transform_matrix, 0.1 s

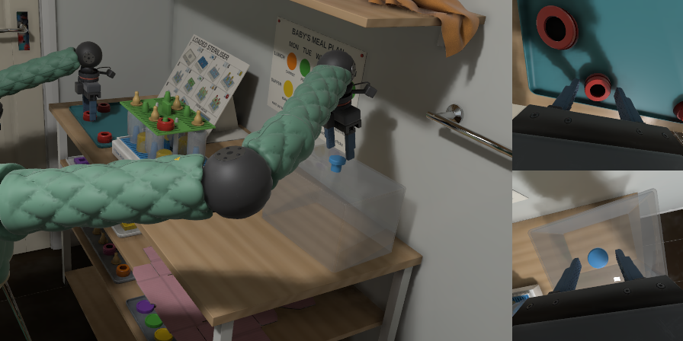R 930 -104 244, 25 6 -97, 24 -97 0, 64. L 404 743 25, 0 0 -100, 22 -98 0, 64. Camera 257 -1306 798, 33 85 -42, 94 -31 10
right matrix: 0.937 0.239 0.253 0.930 0.232 -0.971 0.059 -0.104 0.260 0.004 -0.966 0.244; gripper: 0.064
left matrix: 0.975 0.220 -0.003 0.404 0.220 -0.975 0.004 0.743 -0.002 -0.005 -1.000 0.025; gripper: 0.064

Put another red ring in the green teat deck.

right matrix: 0.937 0.239 0.253 0.930 0.232 -0.971 0.059 -0.104 0.259 0.004 -0.966 0.244
left matrix: 0.975 0.220 -0.004 0.404 0.220 -0.975 0.003 0.742 -0.003 -0.004 -1.000 0.024; gripper: 0.024
